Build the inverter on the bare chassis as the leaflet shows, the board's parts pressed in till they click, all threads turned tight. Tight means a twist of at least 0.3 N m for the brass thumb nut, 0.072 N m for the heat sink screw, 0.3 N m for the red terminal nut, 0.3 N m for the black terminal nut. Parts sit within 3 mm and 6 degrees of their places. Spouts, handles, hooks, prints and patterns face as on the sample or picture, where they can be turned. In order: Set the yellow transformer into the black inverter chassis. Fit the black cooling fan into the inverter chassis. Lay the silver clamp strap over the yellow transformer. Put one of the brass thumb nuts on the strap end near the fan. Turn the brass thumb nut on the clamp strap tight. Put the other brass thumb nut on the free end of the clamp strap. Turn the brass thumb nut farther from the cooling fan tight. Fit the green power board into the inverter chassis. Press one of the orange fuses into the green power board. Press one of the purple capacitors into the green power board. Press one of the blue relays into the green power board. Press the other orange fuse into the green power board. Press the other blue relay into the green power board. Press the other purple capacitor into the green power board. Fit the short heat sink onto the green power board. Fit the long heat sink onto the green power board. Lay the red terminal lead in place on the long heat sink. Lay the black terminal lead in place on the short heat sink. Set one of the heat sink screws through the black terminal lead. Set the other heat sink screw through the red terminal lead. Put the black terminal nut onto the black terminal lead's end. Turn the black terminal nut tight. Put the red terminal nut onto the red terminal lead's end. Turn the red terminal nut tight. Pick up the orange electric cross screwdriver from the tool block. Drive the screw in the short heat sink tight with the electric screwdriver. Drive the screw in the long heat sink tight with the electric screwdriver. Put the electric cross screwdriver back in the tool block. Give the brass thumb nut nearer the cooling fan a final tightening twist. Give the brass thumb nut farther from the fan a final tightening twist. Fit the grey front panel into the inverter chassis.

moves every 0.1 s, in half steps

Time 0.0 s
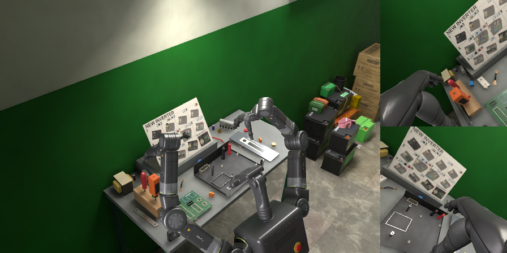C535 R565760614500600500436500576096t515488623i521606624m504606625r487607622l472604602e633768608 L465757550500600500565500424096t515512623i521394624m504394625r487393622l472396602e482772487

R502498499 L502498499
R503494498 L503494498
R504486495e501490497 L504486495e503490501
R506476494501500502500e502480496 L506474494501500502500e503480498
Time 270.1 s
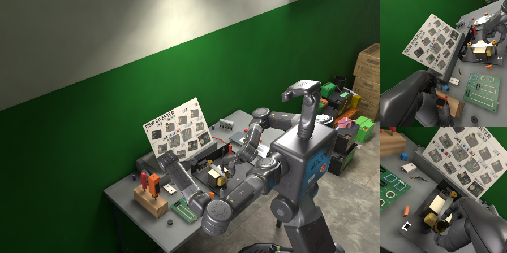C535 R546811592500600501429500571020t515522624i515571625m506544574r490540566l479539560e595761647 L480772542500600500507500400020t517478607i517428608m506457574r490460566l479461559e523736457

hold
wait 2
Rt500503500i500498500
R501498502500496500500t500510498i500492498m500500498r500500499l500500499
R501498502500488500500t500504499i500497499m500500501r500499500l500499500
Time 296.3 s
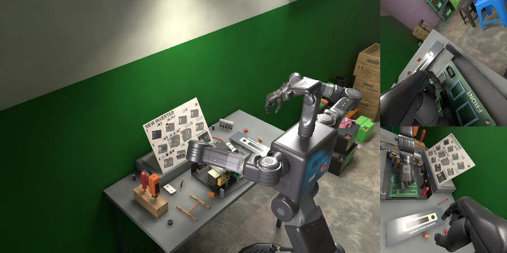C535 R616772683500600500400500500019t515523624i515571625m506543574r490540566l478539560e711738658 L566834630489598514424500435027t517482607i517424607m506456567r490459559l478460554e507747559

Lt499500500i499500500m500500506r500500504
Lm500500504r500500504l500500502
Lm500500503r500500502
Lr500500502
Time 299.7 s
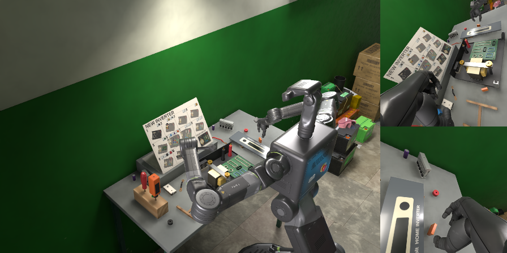C535 R608823698500600500476500597027t515518624i515576625m506544574r490540566l478539560e690749671 L501773567501600500500500400027t516482607i516424607m506457574r490460566l479461560e513735468

hold
hold
L499500503
hold
L499500503
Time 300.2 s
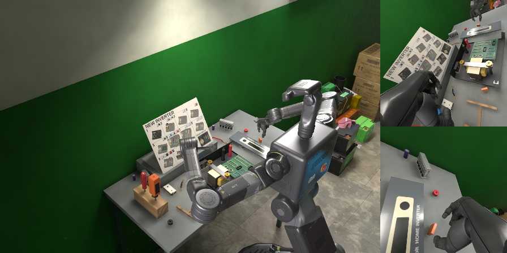C535 R608822698500600500476500597027t515518624i515576625m506544574r490540566l478539560e690749671 L501773567500600500500500400027t516482607i516424607m506457574r490460566l479461560e513734468

hold
hold
R500508500
R499516503
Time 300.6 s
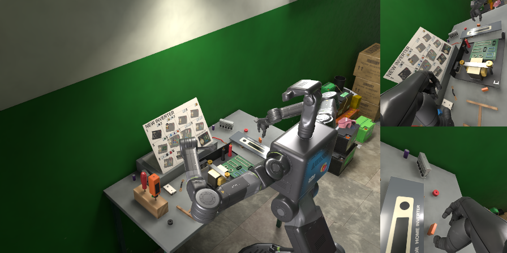C535 R608823698500600500476500597027t515518624i515576625m506544574r490540566l478539560e690750671 L501773567500600500500500400027t516482607i516424607m506457574r490460566l479461560e513734468

R499520503
R501520502
R502520499
R500520500
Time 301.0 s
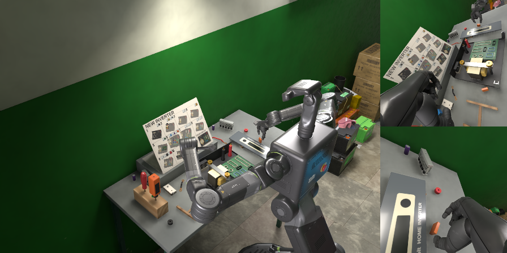C535 R608827698500600500476500597027t515518624i515576625m506544574r490540566l478539560e689751672 L501773567500600500500500400027t516482607i516424607m506457574r490460566l479461560e513734468

R500520500
R500520500
R500520500
R500518500
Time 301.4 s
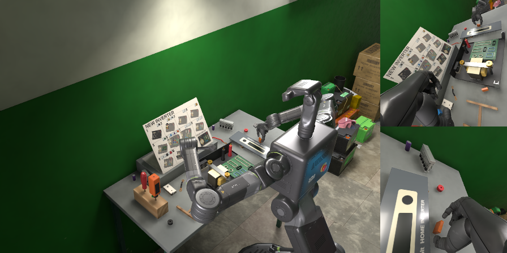C535 R608832698500600500476500597027t515518624i515576625m506544574r490540566l478539560e687753672 L501773567500600500500500400027t516482607i516424607m506457574r490460566l479461560e513734468

hold
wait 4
R501498502
hold
hold
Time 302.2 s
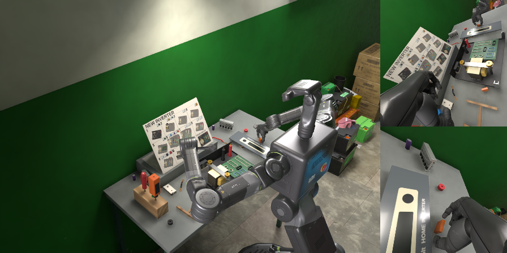C535 R608834698500600500476500597027t515518624i515576625m506544574r490540566l478539560e687754672 L501773567500600500500500400027t516482607i516424607m506457574r490460566l479461560e513734468

hold
Rt500505500i500496500
hold
Rt500505500i500496500
Rt500504500i500496500
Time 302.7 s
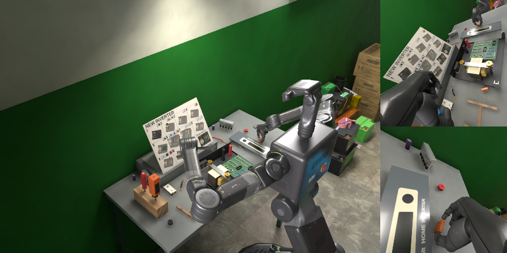C535 R608834698500600500476500597020t515523624i515572625m506544574r490540566l478539560e687754672 L501773567500600500500500400027t516482607i516424607m506457574r490460566l479461560e513734468

Rt500503500i500496500
Rt500503500i500496500
Rt500503500i500496500
Rt500503500i500496500
Rt500499500i499500500
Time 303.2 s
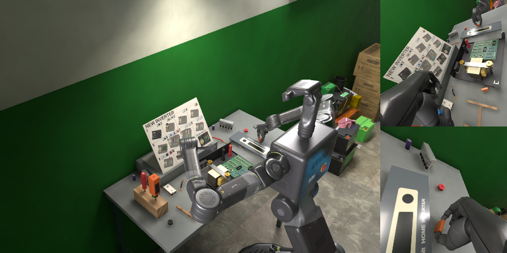C535 R608834698500600500476500597015t515526624i515568625m506544574r490540566l478539560e687754672 L501773567500600500500500400027t516482607i516424607m506457574r490460566l479461560e513734468

Rt501507498i501493498m500500499r500500499l500501499
Rt501515496i502486496m500500497r500500497l501500497
Rt502520494i503482494l501501497
Rt501518495m500500497r500500497
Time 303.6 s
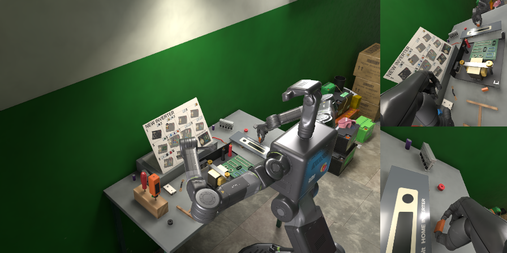C535 R608834698500600500476500597012t515528624i516566625m507544571r490540563l479539557e687754672 L501773567500600500500500400027t516482607i516424607m506457574r490460566l479461560e513734468

Rt501518495i502482495m500500497r500500497l501500497
Rm500500497r500500497l500500498
Rm500500497r500500497l500500498
Ri503482494m500500497r500500497l500500498
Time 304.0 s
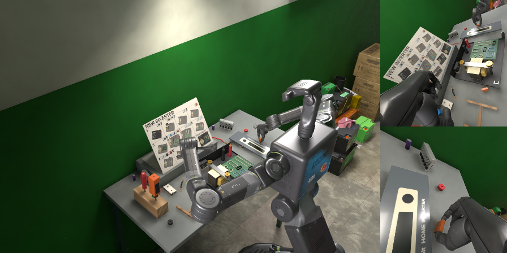C535 R608834698500600500476500597012t515528624i515566625m507544568r490540560l479540554e687754672 L501773567500600500500500400027t516482607i516424607m506457574r490460566l479461560e513734468

R500488500
R501466502m500500497r500501498l500501498
R499454491500494500500
R493456474500482500500
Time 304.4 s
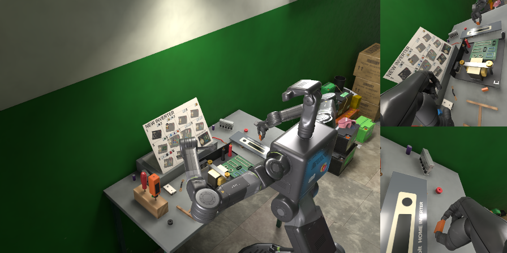C535 R608828698500600500474500597012t515527624i515566625m507544565r491541558l479540552e689752671 L501773567500600500500500400027t516482607i516424607m506457574r490460566l479461560e513734468

R487468461500472500500m500501498r499501499l500501499
R484482456500466500500
R483492454500464500500
R484496453500464500500r500501499
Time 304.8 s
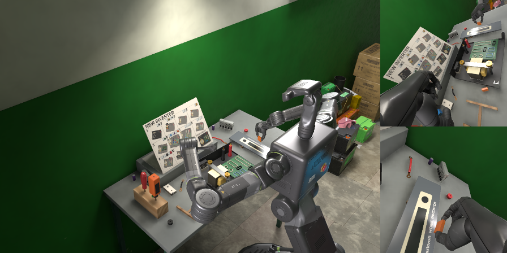C535 R605823689500600500452500588013t515527624i515566625m507545563r490541557l478541552e692750670 L501773567500600500500500400027t516482607i516424607m506457574r490460566l479461560e513734468

R484496453500464500500e506490498
R484496456500464500500
R483496459498464501500
R485498458498464501500
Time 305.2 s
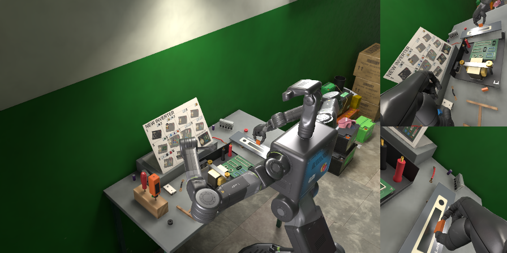C535 R601823679500600500430500572013t515527624i515566625m507545563r490542556l478541551e693749670 L501773567500600500500500400027t516482607i516424607m506457574r490460566l479461560e513734468

R486496459500464500500
R486496459500464500500
R486496459500464500500
R487496461500464500500
